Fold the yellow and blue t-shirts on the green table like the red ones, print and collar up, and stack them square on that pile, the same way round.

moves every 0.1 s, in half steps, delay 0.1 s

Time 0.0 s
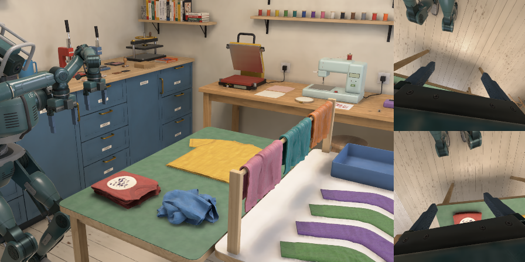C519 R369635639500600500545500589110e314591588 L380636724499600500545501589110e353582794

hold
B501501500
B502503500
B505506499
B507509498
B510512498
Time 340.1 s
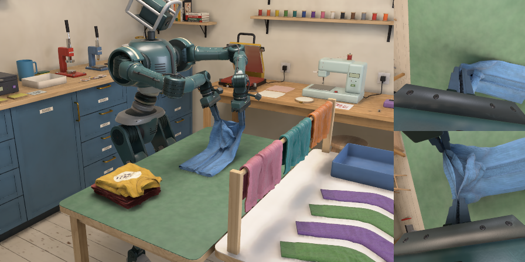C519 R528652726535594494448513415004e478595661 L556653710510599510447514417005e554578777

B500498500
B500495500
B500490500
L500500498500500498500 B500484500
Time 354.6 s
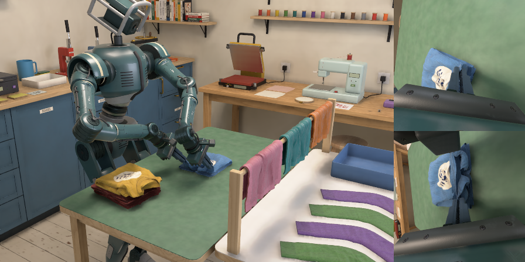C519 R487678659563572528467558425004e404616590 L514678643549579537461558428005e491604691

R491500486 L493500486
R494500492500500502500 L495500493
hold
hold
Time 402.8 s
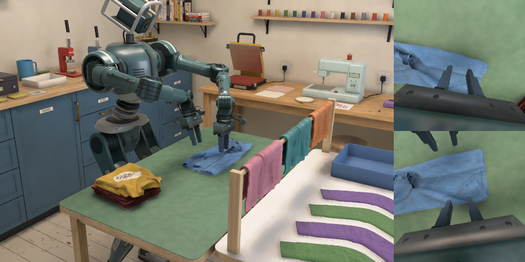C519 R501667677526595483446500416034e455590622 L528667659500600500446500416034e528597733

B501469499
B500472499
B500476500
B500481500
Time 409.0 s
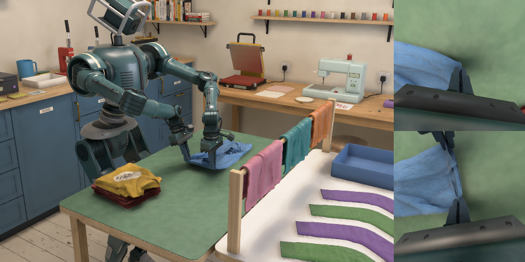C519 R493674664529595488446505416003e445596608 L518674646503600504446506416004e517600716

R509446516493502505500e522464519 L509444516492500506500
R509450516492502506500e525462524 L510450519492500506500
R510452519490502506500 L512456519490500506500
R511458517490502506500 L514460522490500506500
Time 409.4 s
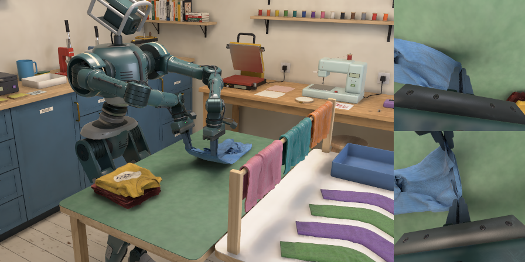C519 R495664667526595483446500416003e449589613 L520665649500600500445500416004e522595725

R510464519490502506500 L512464521490500506500
R509472516493502505500 L510472519493500505500
R509478514495502503500 L509480514495500505500
R506488508497500503500 L506490508
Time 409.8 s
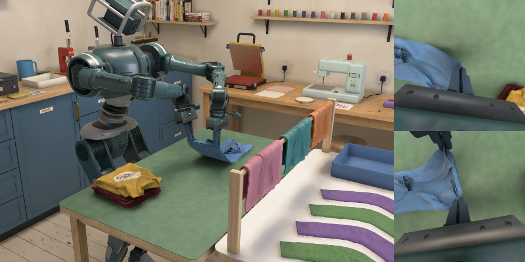C519 R497657671522595477445493417003e453585618 L522658653496600493446493416004e525593732

R502496502498500502500 L502496502
hold
hold
hold
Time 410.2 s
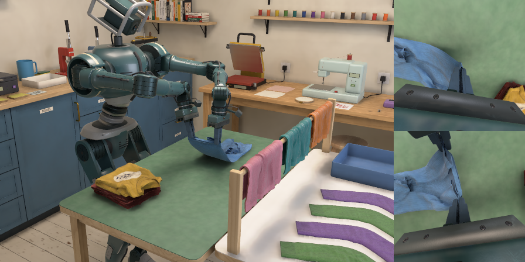C519 R497656672521595476444491417003e454585619 L523657654495600493446492416004e525593733

hold
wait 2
B500504500
B500509500
B500515500
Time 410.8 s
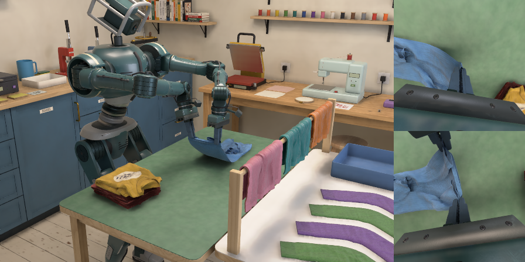C519 R498656673521595476444492417003e455585620 L524657656495600493446492416004e526593734

B499520500
B499524500
B499527500
B499531500
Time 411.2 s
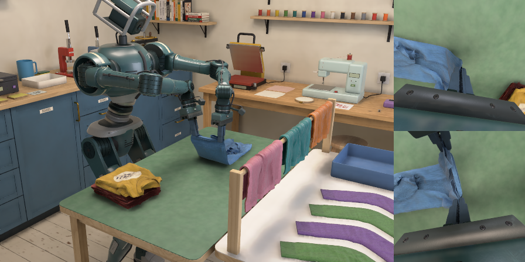C519 R503656681521595476444491417003e460585628 L529657663495600493446492416004e531593742

B499534500
B499536500
B499537500
B499538500
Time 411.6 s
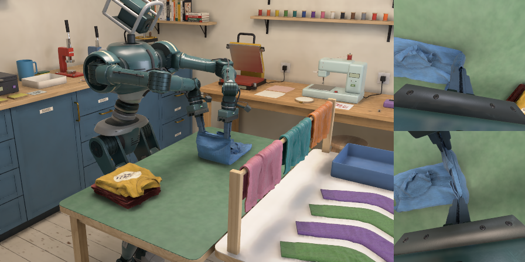C519 R511656694521595476444491417003e468585641 L537657676495600493446492416004e539593755

B499538499
B499538499
L500500500 B499537500
B499535500
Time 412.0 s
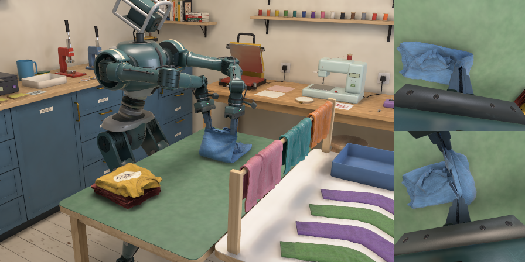C519 R519656707521595476444491417003e476585654 L545657689495600493446492417004e547593768

B499532500
B500528500
B500525500
B499521500
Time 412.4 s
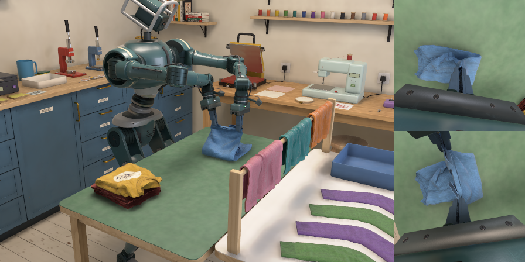C519 R526656717521595476444491417003e483585665 L552657700495600493446491417004e554593779

B499516500
B500511500
B500506500
hold
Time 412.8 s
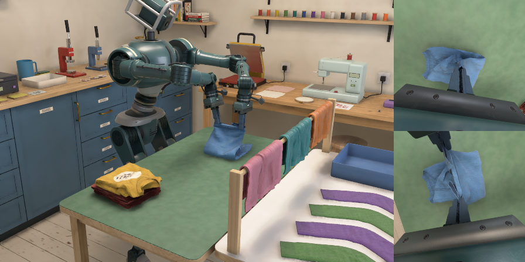C519 R529656722521595476444491417003e486585669 L555657704495600493446491417004e557593783

hold
hold
hold
hold
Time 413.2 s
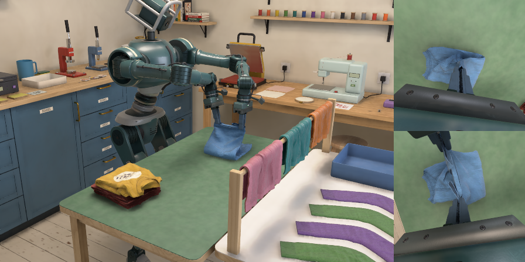C519 R529656722521595476444491417003e485585669 L554657704495600493446492417004e557593783

hold
hold
R505504505498500502500 L505504505498500502500
R509510512495500503500 L509510512496500501500
R513516517493502503500 L514516518493500503500
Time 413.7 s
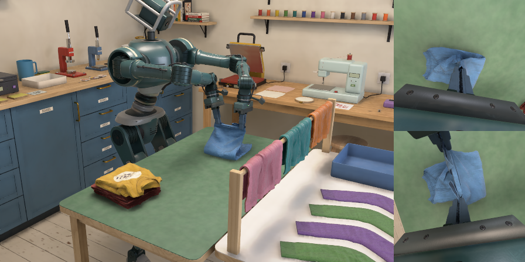C519 R530657723520594474445490417003e487585672 L555658705495600492445490417004e557594785

R514520518493502503500 L516518520493500505500
R516522518493500505500 L516522520491500504500
R518524520491500504500 L518526520491500504500
R517528522491502504500 L518528520491500504500
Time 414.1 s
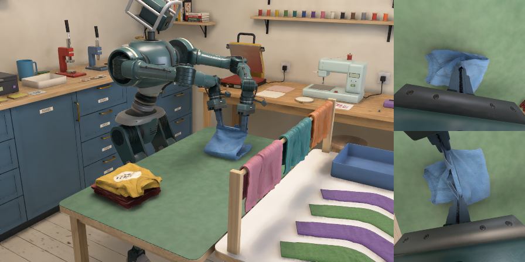C519 R534663728517593468444482419003e490588680 L559663710492598485446483418004e558597792

R516532520491502504500 L518530520491498504500
R516534518491502504500 L516534520491500504500
R516536518493502505500 L516536520490500506500
R515534516493502505500 L514536518490500506500
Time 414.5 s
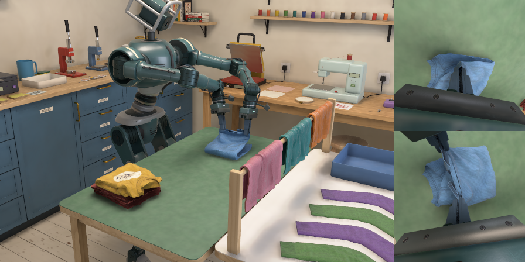C519 R537669731514592463444477421003e493593690 L562669714489597479447476419004e558601798

R509536512493500505500 L513536515493500505500
R508536510493500505500 L509536512493500503500
R505534507495500503500e500532527 L506534510495500503500
R503530505497502503500e496534518 L505530507495500503500
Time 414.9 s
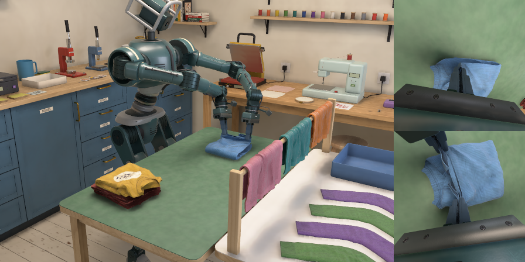C519 R538676734511590458444471422003e494599697 L564677717486596475448471420004e557606802

R502524502498502502500e495532513 L503524505
R502512502 L502514502498500502500
hold
R500500500
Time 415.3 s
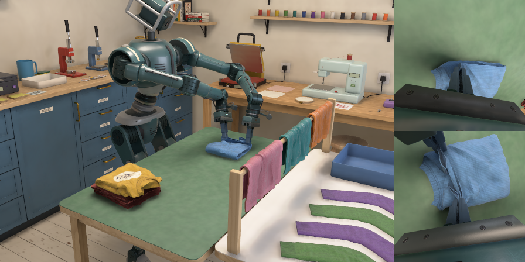C519 R539679734510590457444470423003e493603699 L564680717484595473448469420004e556607803

hold
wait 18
R500500500500500500537 L500500500500500500536
hold
hold
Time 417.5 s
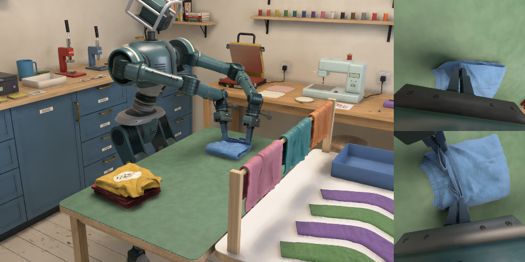C519 R539679734510590457444470423011e493603699 L564680717485595473448469420015e556607803

hold
hold
hold
hold
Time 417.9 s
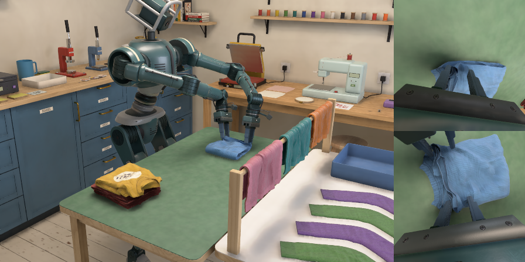C519 R539679734510590457444470423040e493603699 L564680717485595473448469420040e556607803

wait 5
R502502502 L502500502502500498500
R503502505505498497500 L503500505505500497500
R505502507507498495500 L505502505507500495500
R506500508510498494500 L505502507510500494500
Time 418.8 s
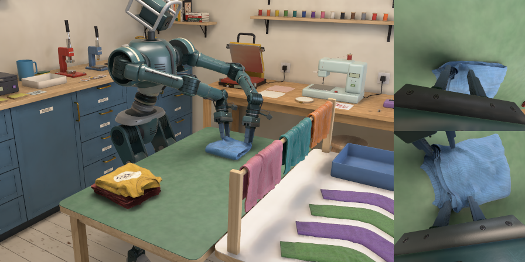C519 R539680735512591459444472422040e493603698 L565680718486596475448471420040e557607802

R506500510510498494500 L506502510510500494500
R508500510512498492500 L508502512510500492500
R509502512512498492500 L508504512512500492500
R511502515512496491500 L509502512512500491500
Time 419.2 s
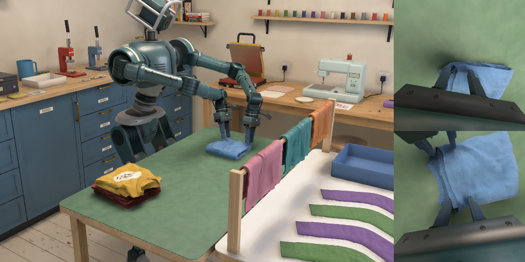C519 R540680737517593467444481419040e493603695 L566681720491598482446480418040e557606800

R511502517514496491500 L513502517514498491500e504482491
R512502519514498491500 L514502520512500492500e504484493
R516502522512498492500 L514502522512500492500
R517502524512498492500 L515502524512500492500
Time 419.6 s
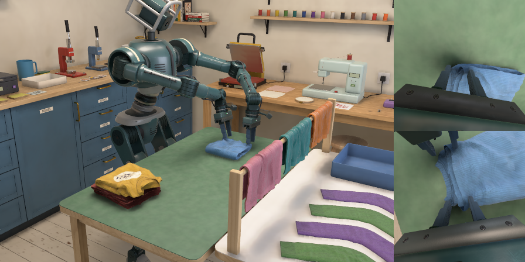C519 R543680741523594476445493417040e492604693 L569681724497600491446491417040e558603799

R514502522514498491500 L514502522512500492500
R511500517514498491500 L511500517514500491500
R506492510510498494500 L506492512
R503478505 L503478507504500499500
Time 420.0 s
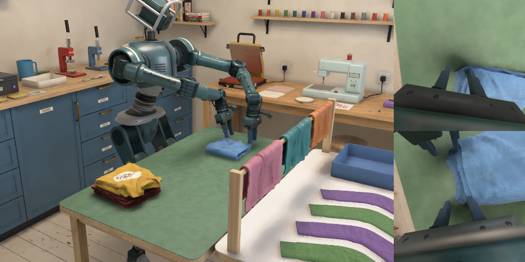C519 R546680745529595485446504416040e491605691 L571681728503600501445502416040e558601798

R502466502 L501468504
R500462502499500504500 L500464500500500502500
R498470498 L498470498499500504500
R496484491497500503500 L495482495
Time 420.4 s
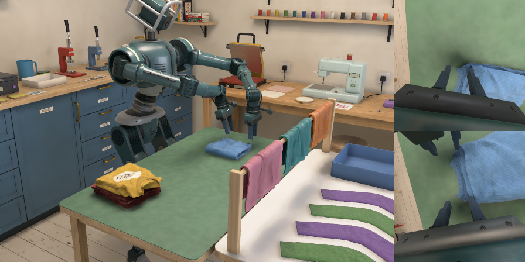C519 R546674745528595486446503416040e492601690 L572675728502600501446502416040e558599799

R491494486 L488494489500500502500
R488498481498500502500 L484498480
R485498476498500502500 L483498478498500502500
R484500478498500502500 L483498478
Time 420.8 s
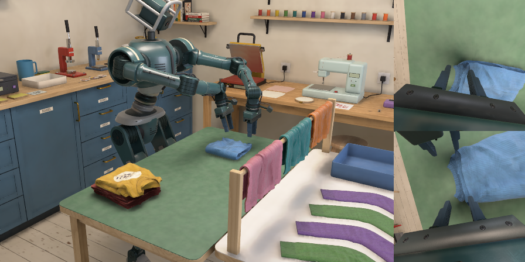C519 R543672741527595484446501416040e491600687 L569673725500600500445501416040e558599797

R489500483498502502500 L487500483
R495500493
hold
hold
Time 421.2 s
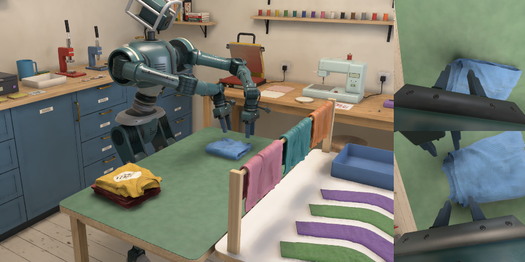C519 R542672739526595483445500416040e491599685 L567673723500600500445500416040e558599795

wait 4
R500500502
hold
hold
hold
R500504498498500502504 L498504500498500502504
R501508496496500501500 L495508497497500503500
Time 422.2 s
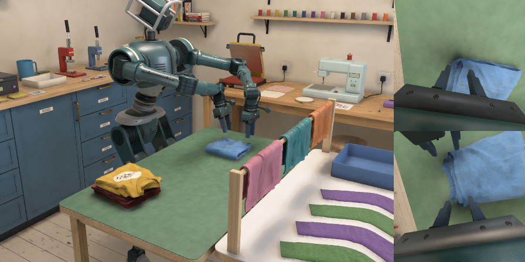C519 R542672739526595483445499416040e491600686 L567673723500600499446499416040e558599795

R501514494493500503500 L493514496495500505500
R499516494493502503500 L493516496495500505500
R499520496491502504500 L494520499494500507500
R501524496491502504500 L497524497492500506500
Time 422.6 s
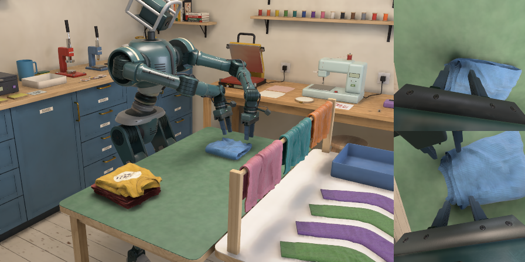C519 R542676738524595477445494417044e492601689 L566676722496600496446494416044e558602796

R500530498 L498528500495500505500
R498532500498500502500 L500530500
R500530500 L500532498
R500530500 L500530498
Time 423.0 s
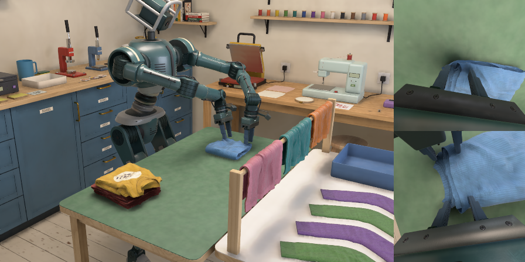C519 R542682738522594475445491417044e492604692 L565683722493600493446491416044e557605796

R500528500 L500528500
R500524500 L500524502e498504498
R500514500 L500514502
R500506500
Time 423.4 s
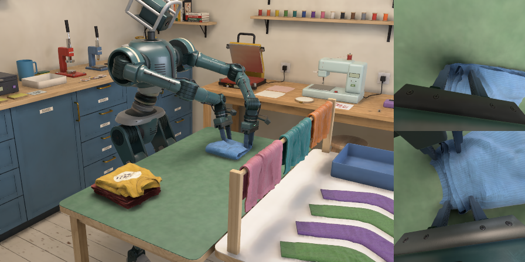C519 R542687738522594475445491417044e491607693 L565687722494600493446491416044e556607795

L500506502500500500500
hold
hold
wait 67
R500502500500500500490 L500506502502500500460
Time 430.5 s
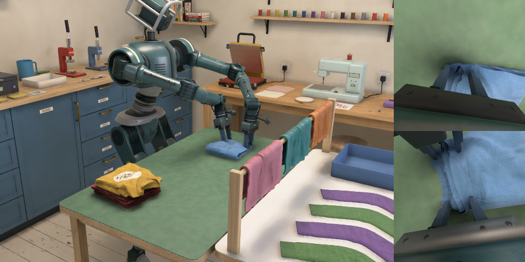C519 R542687738522594474445491417044e491607693 L565687722494600492446490416044e556607796

R500502500500500500490 L500506502502500500490
R500504500500500500490 L500506502500500500490
R500504500500500500490 L502506502500500500490
R500504500500500500490 L503506505502500500490
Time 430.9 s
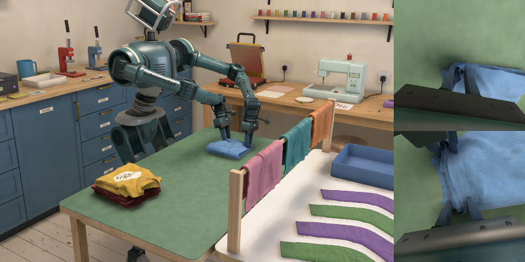C519 R542687738523594474445490417032e491607693 L565687721493599492446489417015e556607796

R500504500500500500490 L503508505502500498493
R500504500502500500490 L502508502502500498493
R500504500502500500490
R500504500502500500492 L501510504
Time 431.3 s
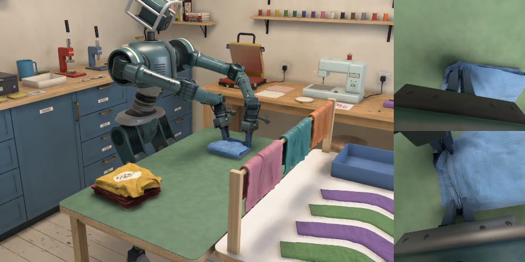C519 R542686738523594474445491417014e491607693 L565686721494599492446490417008e556607795

R500506500500500500493
R500506500500500500495
hold
R500506500502500502500
